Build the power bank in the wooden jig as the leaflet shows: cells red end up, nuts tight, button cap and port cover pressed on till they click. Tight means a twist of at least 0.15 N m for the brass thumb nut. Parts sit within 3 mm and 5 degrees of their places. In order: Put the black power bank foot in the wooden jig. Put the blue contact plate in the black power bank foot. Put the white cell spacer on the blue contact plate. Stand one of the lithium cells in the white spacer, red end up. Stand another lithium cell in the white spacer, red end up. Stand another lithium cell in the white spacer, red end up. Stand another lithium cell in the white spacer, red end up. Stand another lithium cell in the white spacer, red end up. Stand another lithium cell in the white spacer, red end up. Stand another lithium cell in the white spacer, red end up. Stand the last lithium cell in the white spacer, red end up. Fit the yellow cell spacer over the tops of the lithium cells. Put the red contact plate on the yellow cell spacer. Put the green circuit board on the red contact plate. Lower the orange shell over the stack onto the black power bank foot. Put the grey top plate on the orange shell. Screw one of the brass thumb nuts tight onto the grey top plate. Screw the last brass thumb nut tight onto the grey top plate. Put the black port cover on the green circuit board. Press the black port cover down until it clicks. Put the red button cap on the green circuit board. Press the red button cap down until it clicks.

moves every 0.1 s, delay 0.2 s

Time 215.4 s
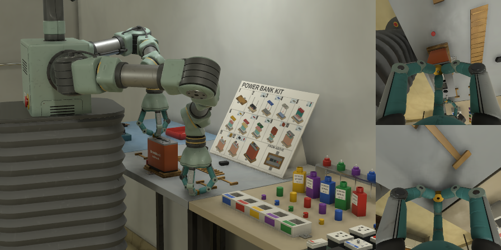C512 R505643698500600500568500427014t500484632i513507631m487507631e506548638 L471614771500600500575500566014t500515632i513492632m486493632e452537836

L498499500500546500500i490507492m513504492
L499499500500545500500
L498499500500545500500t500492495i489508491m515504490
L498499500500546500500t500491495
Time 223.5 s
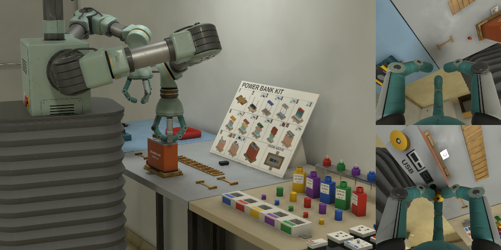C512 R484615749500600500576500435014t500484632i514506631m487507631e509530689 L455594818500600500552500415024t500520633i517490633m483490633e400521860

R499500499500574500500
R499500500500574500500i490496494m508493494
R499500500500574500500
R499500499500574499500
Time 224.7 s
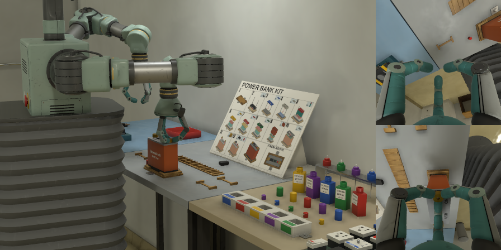C512 R484615749500600500401500514014t500484632i514506631m487507631e511549686 L455594818500600500552500415024t500520633i517490633m483490633e400521860

R500500499500574500500
R499500499500574500500
R499500499500572499500t500505497i493498496m506495496
R499500499500562499500t500502499i497499499m502498499e495533502
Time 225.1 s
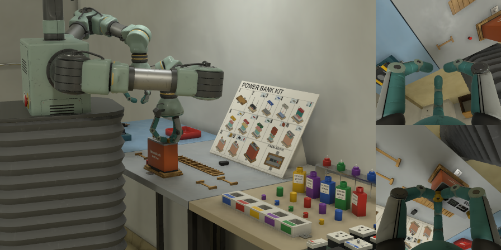C512 R484615750500600500450500586014t500484632i514506631m487507631e511557685 L455594818500600500552500415024t500520633i517490633m483490633e400521860

R499500499500548499500t500499500i501500500m499500500e491545504
R499499499500519500500t500498500i502501500m498501500e492537503
R499498499500490500500t500497500i503502500m497502500
R500498499500460500500t500496500i503502500
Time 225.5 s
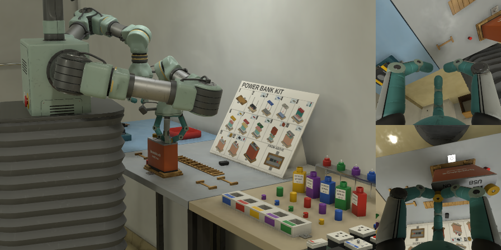C512 R483615750500600500520500598017t500483632i515506631m486508632e509572686 L455594818500600500552500415024t500520633i517490633m483490633e400521860

R499498498500441500500m498501500
R499499498500431500500i501501500m498501500
R499498498500428500500i501502501m498501500
R500499499500427500500i501502501
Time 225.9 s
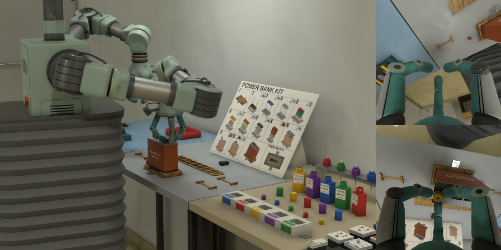C512 R483615750500600500460501592023t500479632i517508631m483509632e510567686 L455593818500600500552500415024t500520633i517490633m483490633e400521860

R500498499500427501500i501502501m499501501
R499499499500427501500t500500501
R499498499500428500500
R499499499500427500500
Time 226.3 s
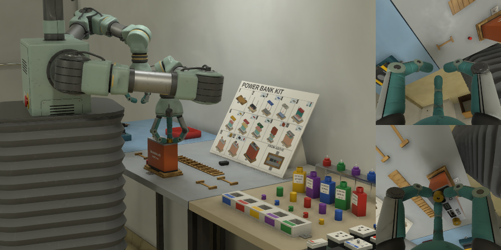C512 R484615750500600500407500537026t500479632i518510632m482510632e511560685 L455594818500600500552500415024t500520633i517490633m483490633e400521860

R499498499500427500500
R499499499500427500500
R500499499500427500500e500482501
R500499498500427500500
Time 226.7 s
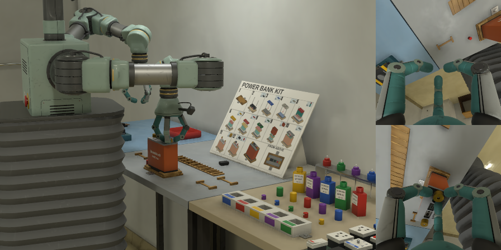C512 R483615750500600499413500450026t500479633i518510632m482510633e511551686 L455594818500600500552500415024t500520633i517490633m483490633e400521860

R499498498500427500500
R499499498500427500500
R499499499500427500500
R500499499500427500500
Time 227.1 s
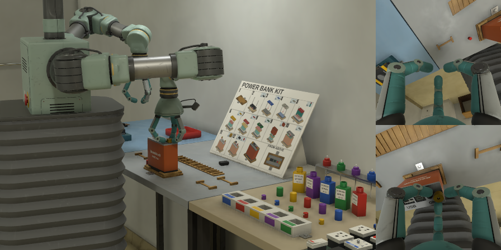C512 R484615749500600500485500401026t500479633i518510632m482510633e511544686 L455594818500600500552500415024t500520633i517490633m483490633e400520860

R500498499500427500500
R499499499500427500500
R499498499500427500500
R499499499499427500500
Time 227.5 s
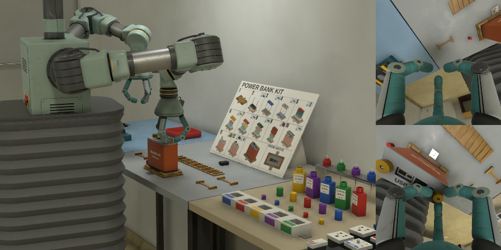C512 R484615750501600500568500426026t500479633i518510632m482510633e510536688 L455594818500600500552500415024t500520633i517490633m483490633e400520860

R500499498499427500500
R499499499500427500500
R499499499500427501500e496490503
R499498499500427501500
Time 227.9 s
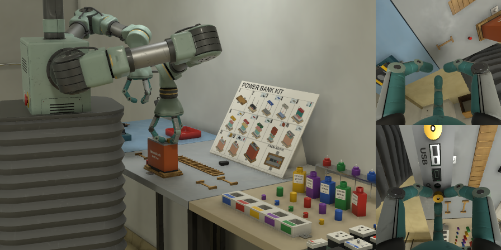C512 R484615750501600500600499507026t500479633i518510632m482510633e509530690 L455594818500600500552500415024t500520633i517490633m483490633e400520860

R500499498500429500500t500505500i497498501m504498500
R500498498500438500500i496498501
R499499499500451500500t500505500i496498500m505498500
R499499499500471500500t500504500i495497500m505498500
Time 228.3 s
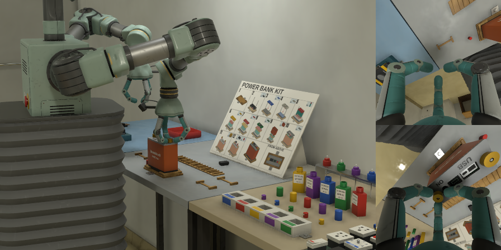C512 R484615750500600500558500582023t500481633i517510633m483510633e507526691 L455594818500600500552500415024t500520633i517490633m483490633e400521860

R499499499500487500500t500499500i495497500m505497500
Rt500502498i496498497m504498497
Rt500505496i493496494m507496494
Rt500506496
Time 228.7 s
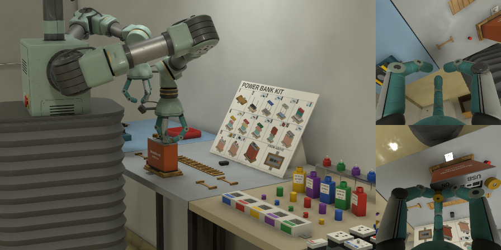C512 R484615750500600500526500597016t500483633i513508634m486507634e507524692 L455594818500600500552500415024t500520633i517490633m483490633e400521860

R499499498500502500500
R499498498500511500500
R499498499500524500500
R499498499500543500500
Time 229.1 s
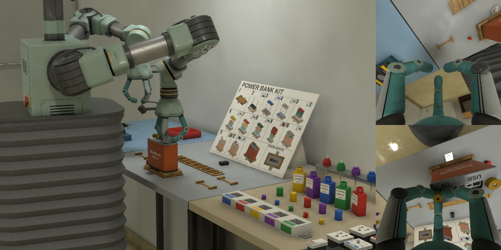C512 R484615750500600500530500596014t500484632i513507632m487508632e507524692 L455594818500600500552500415024t500520633i517490633m483490633e400521860

R499498499500559499500
R499498499500569499500
R499498499500573499500m506495495
R499498499501573500500t500505497i492496495m507494494
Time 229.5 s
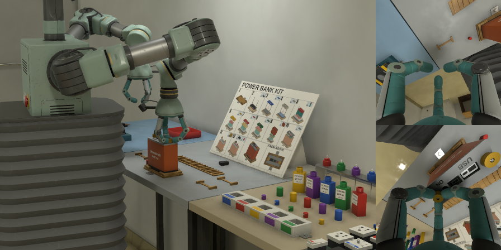C512 R484615750500600499573500568014t500484632i513507632m487508632e507526691 L455594818500600500552500415024t500520633i517490633m483490633e400521860

R499498498501573500500t500506496i491495493m508493493
R499498498501573500500m509493493
R499498499500573500500
R499498499500573499500
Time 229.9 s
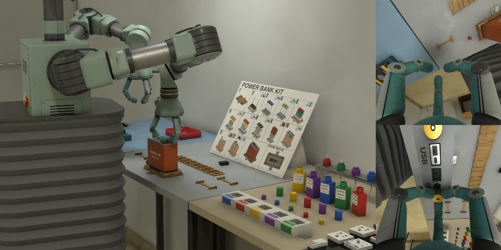C512 R484615749500600500599500485014t500485632i513507632m487508632e509530689 L455594818500600500552500415024t500520633i517490633m483490633e400521860

R499498499500573499500e504520496
R499498499500573499500
R499498499501573500500
R499498499501573500500
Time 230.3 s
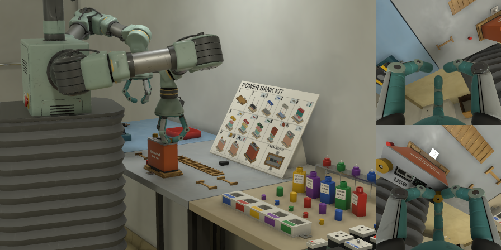C512 R484615749500600499540499408014t500485632i513507632m487508632e510538687 L455593818500600500552500415024t500520633i517490633m483490633e400521860

R499498499501573499500
R499498499500573499500
R499498499500573500500
R499498499500574500500
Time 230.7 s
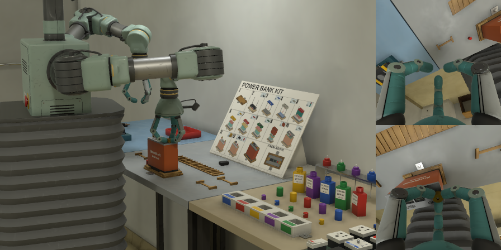C512 R484615749500600500464500407014t500484632i513507632m487508632e511544686 L455594818500600500552500415024t500520633i517490633m483490633e400521860

R499498499500574500500
R499498499500573500500
R499498499500573500500
R499498499500573500500
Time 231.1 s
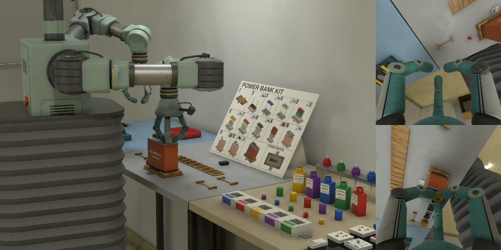C512 R484615750500600500402500482014t500484632i513507632m487508632e511553685 L455594818500600500552500415024t500520633i517490633m483490633e400521860

R499498499500573499500
R499497499500573499500e497526501
R499497499500573499500i491495494m508492492
R499498499500573500500
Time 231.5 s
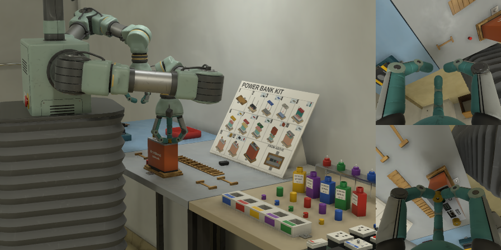C512 R484615750500600500418500557014t500484632i513507632m487508632e511559685 L455594818500600500552500415024t500520633i517490633m483490633e400521860

R499498499501571500500t500505497i493496495m506494494
R499498498501562500500t500502499i498499499m503498499
R499497498500547500500t500499500i501501500m500501500
R499497499500518500500t500498500i502501500m498502500e498508501
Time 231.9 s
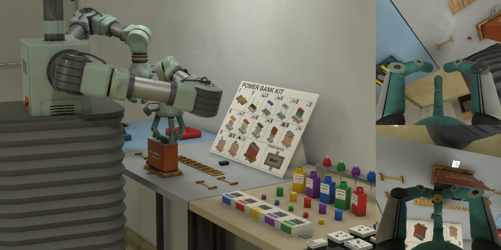C512 R484615750500600500492500600014t500484632i513507632m487507632e509569686 L455594818500600500552500415024t500520633i517490633m483490633e400521860

R499497499500489500500t500497499i503502499m497502499
R499499499500460500500t500496499i503502499m497502499
R500499498500441500500i503502500
R500499499500430500500t500498501m498501501
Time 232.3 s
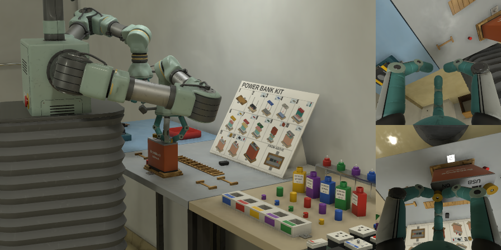C512 R483615750500600500502500600021t500481632i516509632m484509632e509571686 L455593818500600500552500415024t500520633i517490633m483490633e400521860

R500499499500427500500i502501501
R499499499500427500500m499500501
R499499498500428500500m499500500
R499498498500427500500
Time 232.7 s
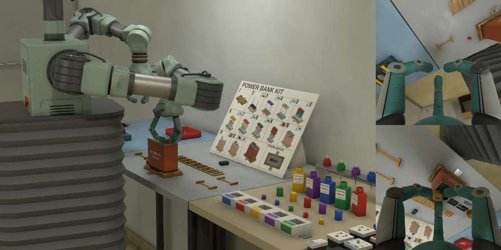C512 R484615750500600500432500574025t500479632i518510632m482510633e510564686 L455594818500600500552500415024t500520633i517490633m483490633e400521860

R499498499500427500500i500501500e502480499
R499498499500427500500
R499499499500427500500
R499499499500427500500
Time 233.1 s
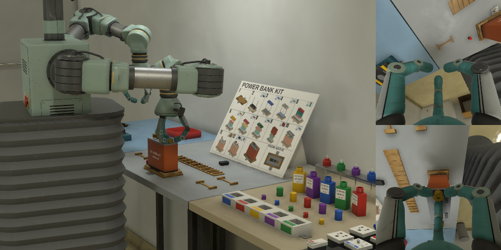C512 R484615750500600500402500482026t500479633i518511632m482510633e511554685 L455593818500600500552500415024t500520633i517490633m483490633e400520860

R499499499500427500500
R500498499500427500500
R500499499500427500500
R500499498500427500500
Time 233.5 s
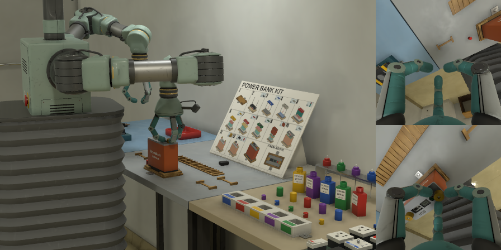C512 R483615750500600500443500418026t500479633i518511632m482510633e511547686 L455594818500600500552500415024t500520633i517490633m483490633e400520860

R499499498500428500500
R499498498500427500500
R499498499500427500500
R499499499499427500500
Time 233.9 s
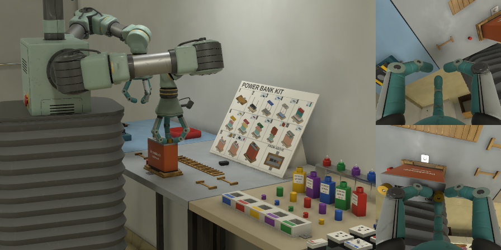C512 R484615750500600500529500404026t500479633i518511632m482510633e511540687 L455594818500600500552500415024t500520633i517490633m483490633e400520860

R499499499499427500500
R500499499500427500500
R500498499500427501500
R499499499500427501500
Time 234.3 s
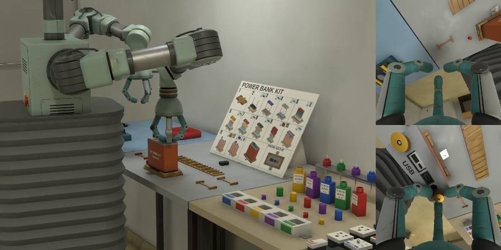C512 R483615750501600499593499463026t500479633i518511632m482510633e509533689 L455594818500600500552500415024t500520633i517490633m483490633e400520860

R499499499500427500500
R499499498500427500500
R500498499500429500500t500504500i497498500m504498500
R499499498500438500500t500505500i496497500
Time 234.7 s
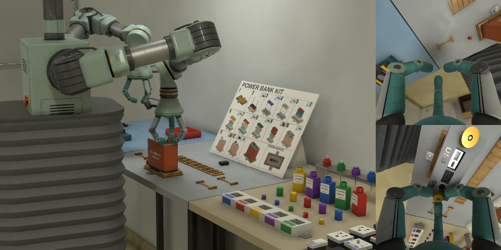C512 R484615750500600500581500559026t500479633i518511632m482510633e508526691 L455594818500600500552500415024t500520633i517490633m483490633e400520860

R500499499500451500500t500505500m504498500
R499499498500470500500t500501500i496497500m504497500
Rt500498500i496498500m500500499
Rt500500499i499500499m501500499
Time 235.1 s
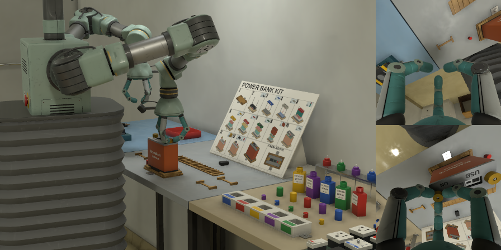C512 R484615749500600500532500595018t500483633i515508632m485509633e507524691 L455594818500600500552500415024t500520633i517490633m483490633e400520860

R499499499t500504498i496498497m505498497
Rt500507496i493496494m509495494
R499499499500502500500t500505498i494496496m507496496
R499498499500511500500t500504498m507496496
R499498499500524500500m506496496
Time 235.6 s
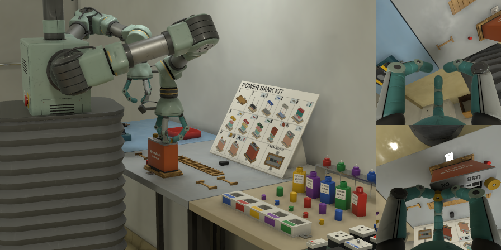C512 R484615750500600500526500597015t500484632i513507632m487508632e506523692 L455594818500600500552500415024t500520633i517490633m483490633e400520860

R499498499500544500500
R499499499500559500500i494497496e504513496
R499499499500569500500
R499498499501572499500t500505497i493497496m507495495
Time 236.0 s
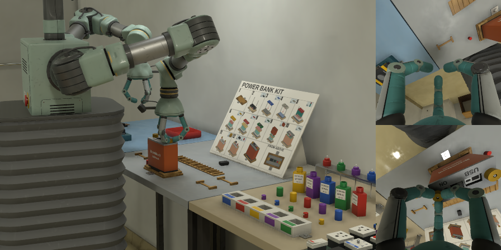C512 R484615750500600499557500582014t500484632i512507632m487508632e507525691 L455594818500600500552500415024t500520633i517490633m483490633e400520860

R499498499501573499500t500506496i492496495m508494494
R498498499500574499500t500507496i491495494m509494494
R498499499500574500500m509494493
R498498499500573500500
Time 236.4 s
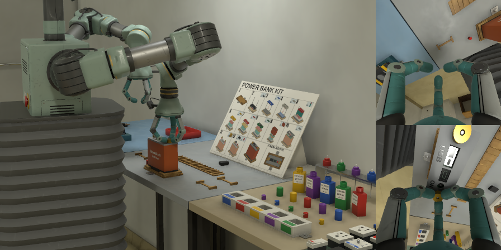C512 R484615750500600500600500508014t500484632i512507632m487508632e509530689 L455594818500600500552500415024t500520633i517490633m483490633e400521860

R499499499501573500500
R499498499501573500500e504521495
R499499499500573500500
R499498499500573500500
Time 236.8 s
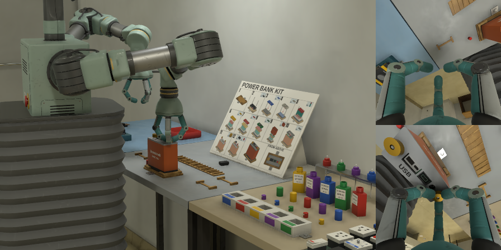C512 R484615750500600500576500435014t500485632i512508632m487508632e510534688 L455594818500600500552500415024t500520633i517490633m483490633e400521860

R499499499500573499500
R499498499500573499500
R499498499500573499500
R499498499500573500500
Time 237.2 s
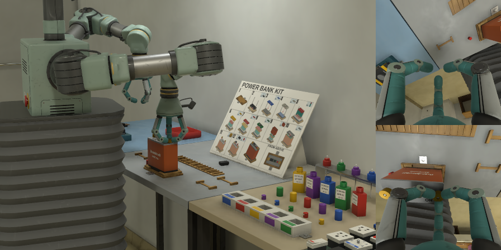C512 R484615749500600500485500401014t500485632i512507632m487508632e511543686 L455594818500600500552500415024t500520633i517490633m483490633e400521860

R499498499501573500500
R499498500501573500500
R499498499500573499500
R499498499500573500500e498528501
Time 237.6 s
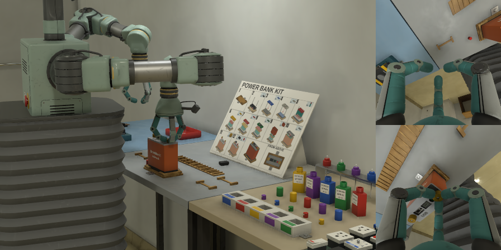C512 R484615749500600500420500440014t500485632i512507632m487508632e511549686 L455594818500600500552500415024t500520633i517490633m483490633e400521860

R499498499500573500500
R499498499501574500500
R499498499500573499500
R499498499500573499500
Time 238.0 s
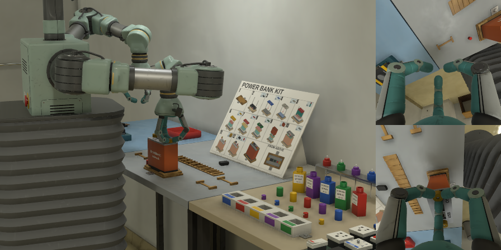C512 R484615750500600500407500536014t500485632i512507632m487508632e511560685 L455593818500600500552500415024t500520633i517490633m483490633e400520860

R499498499500573500500
R499498499501571500500t500505497i493497495m507494495
R499498498500562500500t500502499i498499499m502498499
R499498498500547500500t500499500i501500500m499500500
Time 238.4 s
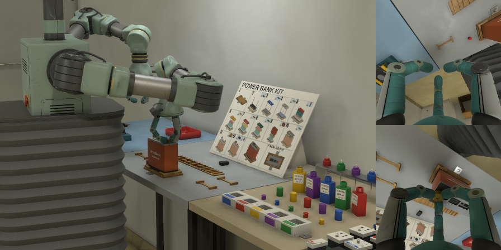C512 R484615750500600500471500596014t500484632i512507632m487508632e509569686 L455594818500600500552500415024t500520633i517490633m483490633e400521860

R499498499500519500500t500498500i502501500m498501500
R499498499500490500500t500496500i503501500m497502500e501498500
R499498499500459500500t500496499i503502499m497502499
R500499498500440500500i503502500
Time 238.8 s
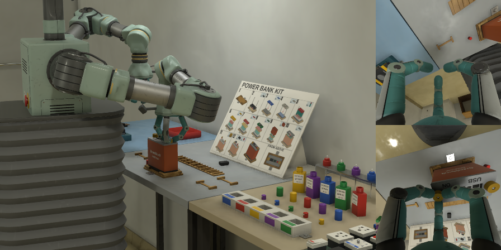C512 R484615750500600500521500598017t500483632i514508632m486509633e508572686 L455594818500600500552500415024t500520633i517490633m483490633e400520860

R500498499500430500500t500498500i503502500m498501500
R500499499500428500500
R499499499500428500500
R499499498500427500500
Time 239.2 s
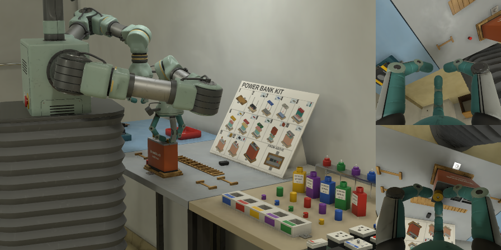C512 R484615750500600500460500592025t500479632i517510632m483511632e510566686 L455594818500600500552500415024t500520633i517490633m483490633e400521860

R499499498500427500500e502478500
R499498499500427500500
R499499499500427500500m499500500
R500498499500427500500
